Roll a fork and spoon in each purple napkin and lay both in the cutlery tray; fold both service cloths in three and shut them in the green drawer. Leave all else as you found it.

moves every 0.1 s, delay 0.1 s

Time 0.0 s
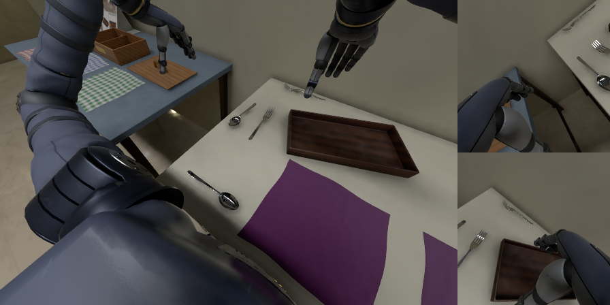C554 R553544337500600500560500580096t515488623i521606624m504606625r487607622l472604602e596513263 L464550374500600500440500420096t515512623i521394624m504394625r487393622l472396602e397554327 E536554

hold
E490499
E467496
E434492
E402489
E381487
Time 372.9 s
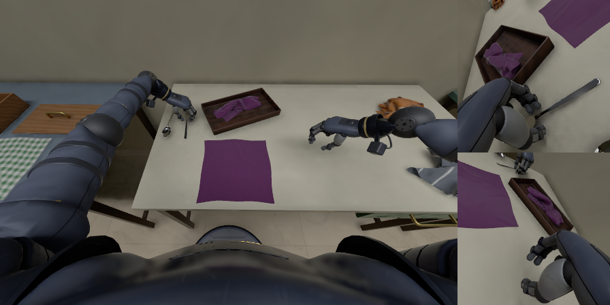C557 R583609334494600506430491571030t515524624i524569625m506569625r490540566l479539560e640548246 L450634391500600500400500494026t515474624i523433625m506433625r490460566l478461559e421572316 E500557

Li500505500m500504500
Lt500497500i500505500m500504500
Lt500497500i500505500m500504500
Lt500497500i500505500m500505500
Lt500497500i500505500m500505500
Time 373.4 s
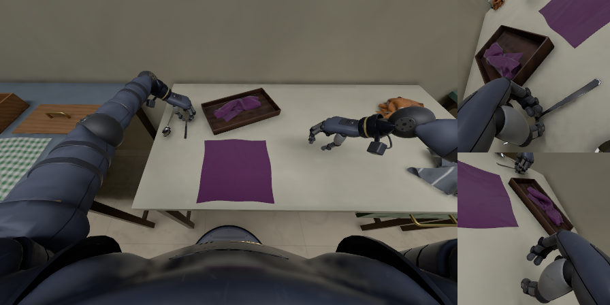C557 R583609334494600506430491571030t515524624i524569625m506569625r490540566l479539560e640548246 L450634391500600500400500494013t515468624i524441626m506439625r490460566l478461559e421572316 E500557

Lt500501500i500505500m500499500
Li500506500m500499500
Lt501496499i500501499m500503499
Lt501492498i499501498m500505498r500500497l501499498
Lt500494499i500499499m500503499
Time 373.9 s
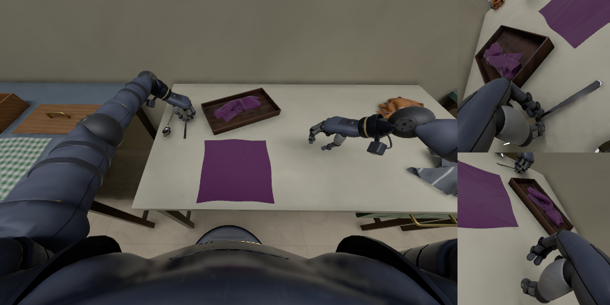C557 R583609334494600506430491571030t515524624i524569625m506569625r490540566l479539560e640548246 L450634391500600500400500494010t515469624i524447626m507441625r490460566l478461559e421572316 E500557

Lt500495499i500501499m499503499r500500497l501500497
Lr500500497l500500498
Ll500499498
Lt500495499m500503499r500499498
Ll500499499
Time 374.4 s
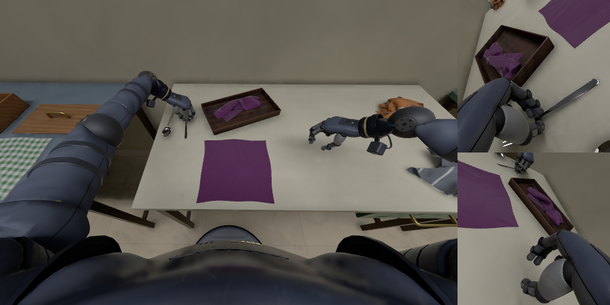C557 R583609334494600506430491571030t515524624i524569625m506569625r490540566l479539560e640548246 L450634391500600500400500494008t515467624i524446625m506442625r490459561l479460555e421572316 E500557

hold
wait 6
L500497500
L500494500
L500492499e493495500
L499491499
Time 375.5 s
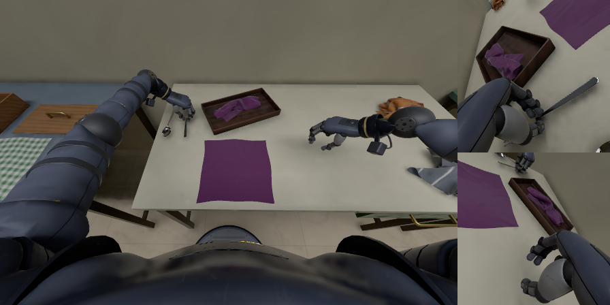C557 R583609334494600506430491571030t515524624i524569625m506569625r490540566l479539560e640548246 L450632391500600500400500494008t515467624i524446625m506442625r490459560l478459554e421572316 E500557

L499491500
L500491500
L500493500
hold
hold
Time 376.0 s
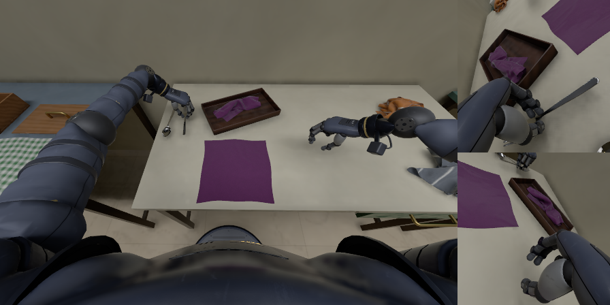C557 R583609334494600506430491571030t515524624i524569625m506569625r490540566l479539560e640548246 L450628391500600501400500494008t515467624i524446625m506442625r490459560l478459554e418569316 E500557

hold
L502496491500496500500
L504492482500491500500
L505490475500489500500t499495498i499501500r500499499
L508489471500488500500t499494498m500504498
L512491468499487500500l500500499e464498475
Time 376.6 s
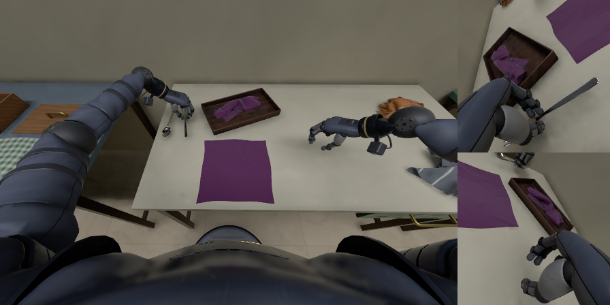C557 R583609334494600506430491571030t515524624i524569625m506569625r490540566l479539560e640548246 L451625384500600501401500483008t515467624i524446625m506442625r490459560l478459554e404572308 E500557

L514493467499486499500i500503499r500500499e468495476
L515496467500486499500t500493498
L517498466500484500500r500500498l501500499
L519499466499482500500
L522500466499482499500
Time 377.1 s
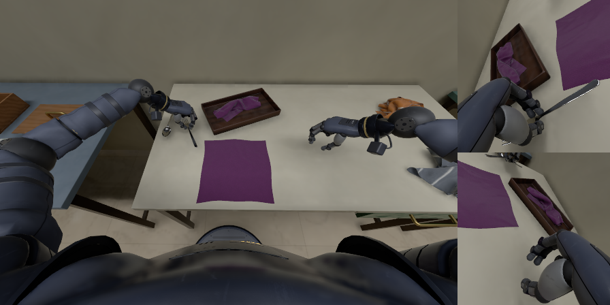C557 R583609334494600506430491571030t515524624i524569625m506569625r490540566l479539560e640548246 L458622366499600501410500456007t515466624i524446625m507442625r490458559l478459553e387570296 E500557

L524499465499482499500
L526499465500482499500
L526500465500482500500
L527501466499481500500
L528500467499481500500
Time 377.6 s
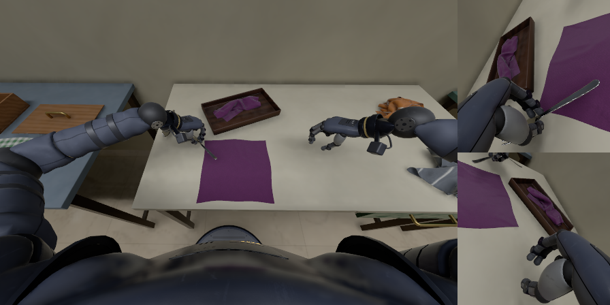C557 R583609334494600506430491571030t515524624i524569625m506569625r490540566l479539560e640548246 L472622346500600500430500429007t515466624i524446625m507442625r490458558l479459553e384572291 E500557

L530500468500481500500
L531501469500481500500
L534503468500481500500
L536504468500482500500
L536506469500482500500e554528517
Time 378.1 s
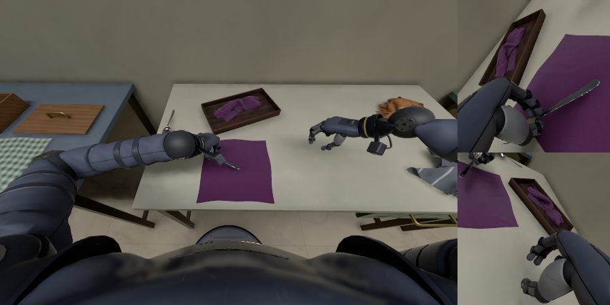C557 R583609334494600506430492571030t515524624i524569625m506569625r490540566l479539560e640548246 L488623328500600500460500408007t514466624i524446625m507442625r490458558l479459553e398585297 E500557

L532508473499481500500e555526512
L526509480499482500500e549523506
L517510486500485501500
L509510492500492501500
L503511497
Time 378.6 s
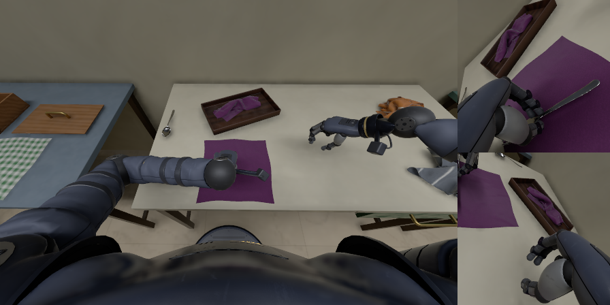C557 R583609334494600506430491571030t515524624i524569625m506569625r490540566l479539560e639548246 L504627315500600500492500400007t514466624i524446625m507442625r490458558l479459553e424599302 E500557

L500513499
L500512500
L500506500
R500500500
L500500500
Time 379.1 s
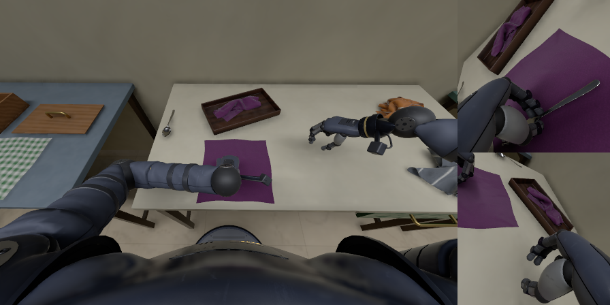C557 R583609334494600506430491571030t515524624i524569625m506569625r490540566l479539560e640548246 L505633314500600500494500400007t514466624i524446625m507442625r490458558l479459553e425601300 E500557

hold
Lt501496499i499501500m500503499
Lt500499500i500501500m500501500
Lt500501500i500499500m500499500
Lt500503500i500498500m500497500
Lt500503500i500496500m500496500
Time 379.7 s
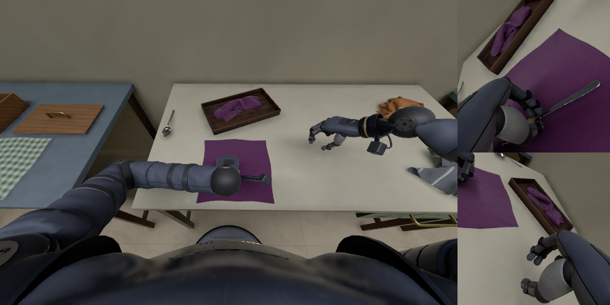C557 R583609334494600506430491571030t515524624i524569625m506569625r490540566l479539560e640548246 L505633314500600500494500400009t515467624i524446625m507441626r490458558l479459553e425601300 E500557

Lt500507500i500489500m500493500r500501502l500500501
Lt500505500i500489500m500493500r500500503l500501502
Lr500500504l501502503
Lr500500502l501502503
Lr500500502l500501503
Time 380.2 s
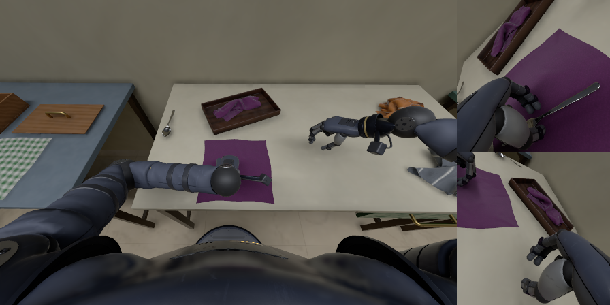C557 R583609334494600506430491571030t515524624i524569625m506569625r490540566l479539560e640548246 L505633314500600500494500400025t515474624i524434625m507433625r490459561l479461555e425601300 E500557

Lr500500502
Ll500500502
Lr499500502
Lr499500502l500500501
Ll500499501
hold
L500498500t500502500i500498500m500499500r500501501
L499495500500501500500
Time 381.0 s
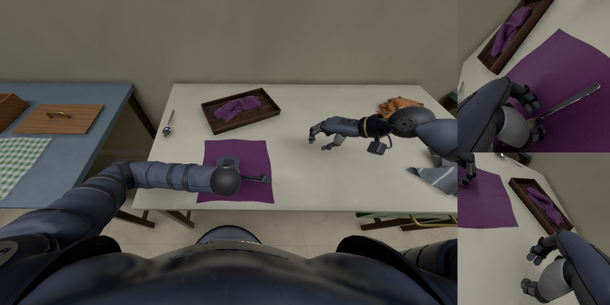C557 R583609334494600506430491571030t515524624i524569625m506569625r490540566l479539560e640548246 L505633314500600500494500400027t515474624i524433625m507432625r490459565l479461559e425601300 E500557

L498491501500502500500
L497486502500502500500
L497481502500502500500
L497478502500502500500e499489508
L497481502
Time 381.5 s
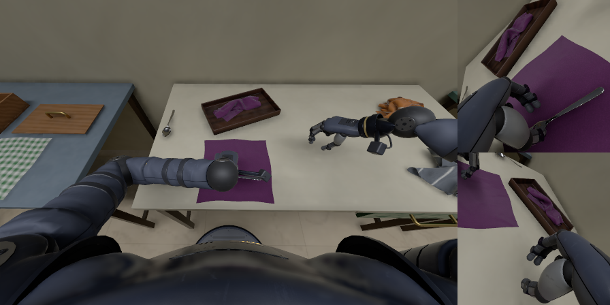C557 R583609334494600506430491571030t515524624i524569625m506569625r490540566l479539560e640548246 L504625315500600500491500400030t514476624i524431625m507431625r490460566l479461559e424599302 E500557

L498490501500501500500
hold
hold
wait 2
L484496508500507500500t501506500i500493500m499493500
L467493516500515500500t501510500i500490500m499490500
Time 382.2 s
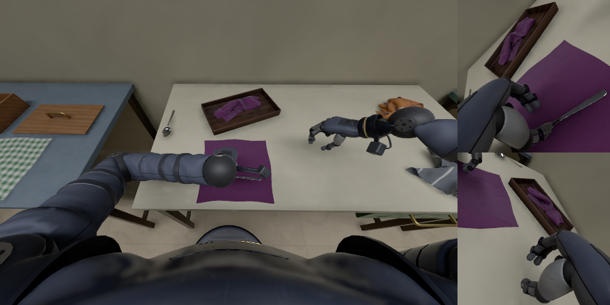C557 R583610334494600506430491571030t515524624i524569625m506569625r490540566l479539560e640548246 L503622315500600500489500401030t514476624i524431625m507431625r490460566l479461559e424596304 E500557

L460492519500518500500m500491500
L461492518500518500500e442470482
L464493518500517500500e446470478
L466494519500517499500e453471474
L466495520500517499500e460472473
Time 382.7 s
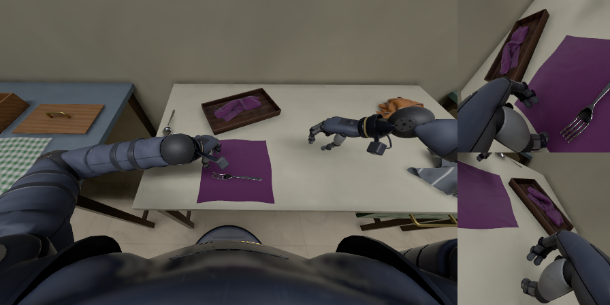C557 R583609334494600506430492571030t515524624i524569625m506569625r490540566l479539560e640548246 L484618325499600500459500409050t515486624i524421625m507421626r490460566l479461559e394582296 E500557

L466496520500517500500
L467497521500517500500
L468498521500518500500
L470498522500518500500
L471499522500517500500t500503500i500497500m500497500
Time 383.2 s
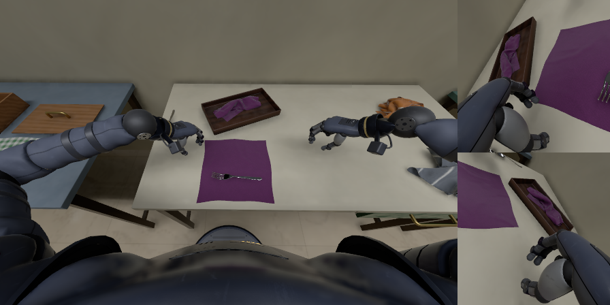C557 R583609334494600506430491571030t515524624i524569625m506569625r490540566l479539560e640548246 L465616337500600500431499427050t515486624i524421625m507420626r490460566l479461559e377569283 E500557

L471500523500517500500
L471501524500518500500
L472502525501518500500
L472504525501518500500
L473506526500518500500
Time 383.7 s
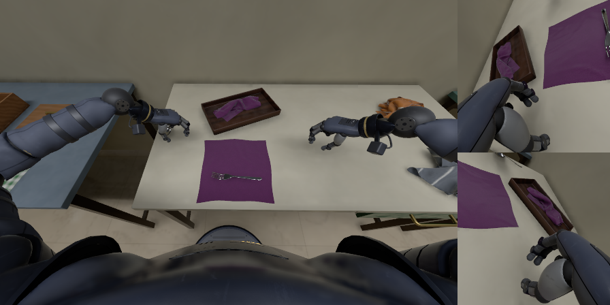C557 R583609334494600506430491571030t515524624i524569625m506569625r490540566l479539560e640548246 L449616350500600500411500454056t515489624i524418625m507418625r490460566l479461559e375565281 E500557

L474507527500518500500
L475508527500518500500
L475509528500518500500
L476510529501517501500
L479511527501516501500
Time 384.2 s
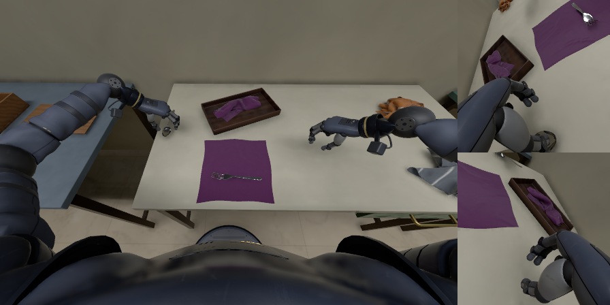C557 R583609334494600506430491571030t515524624i524569625m506569625r490540566l479539560e640548246 L435620365501600499401501486056t515489624i524418625m507418625r490460566l479461559e384569292 E500557

L487507516500510501500
hold
hold
L499500499501500500500
hold
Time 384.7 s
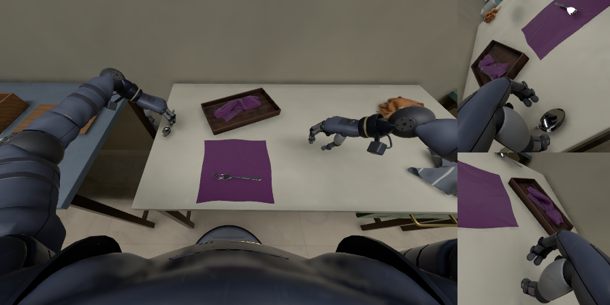C557 R583609334494600506430491571030t515524624i524569625m506569625r490540566l479539560e640548246 L429623373500600500400500502056t515489624i524418625m507418625r490460566l479461559e392569300 E500557

hold
hold
hold
L500508500e501499501
L500517500
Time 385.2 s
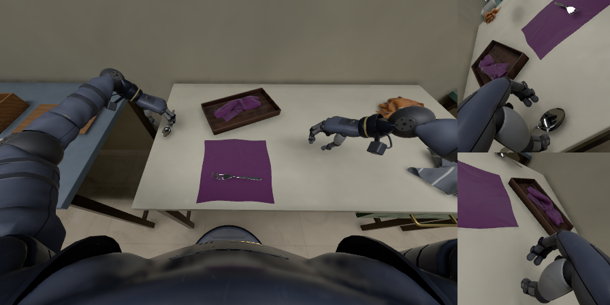C557 R583609334494600506430491571030t515524624i524569625m506569625r490540566l479539560e640548246 L429623373500600500400500502056t515489624i524418625m507418625r490460566l479461559e392569300 E500557

L500520500
L500518500
L500513500
L500509499
hold
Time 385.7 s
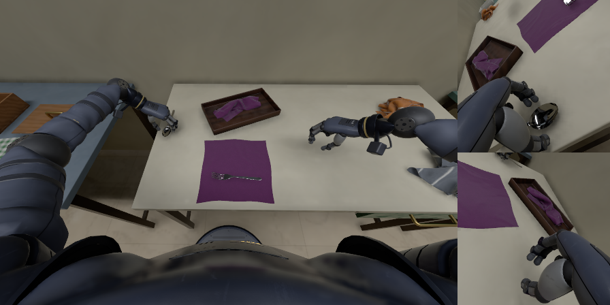C557 R583609334494600506430491571030t515524624i524569625m506569625r490540566l479539560e640548246 L429632373500600500400500502056t515489624i524418625m507418625r490460566l479461559e394573300 E500557

hold
Lt500495500i500504500m500505500
Lt500494500i500505500
Lt500494500i500505500m500505500
Lt500496500i500505500m500506500
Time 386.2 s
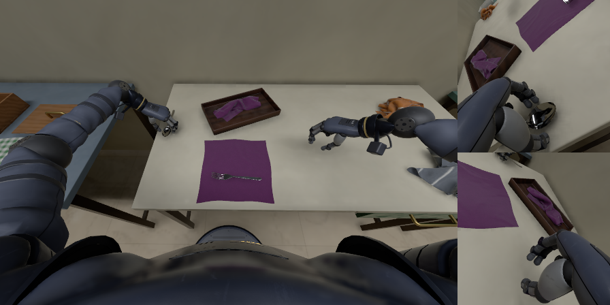C557 R583609334494600506430491571030t515524624i524569625m506569625r490540566l479539560e640548246 L429633373500600500400500502049t515485624i524421625m507421626r490460566l479461559e394573300 E500557

Lt500496500i500505500m500505500
Li500505500m500506500
Lt500497500i500505500m500506500
Lt500497500i500505500m500506500
Lt500501500i499500500m500506500
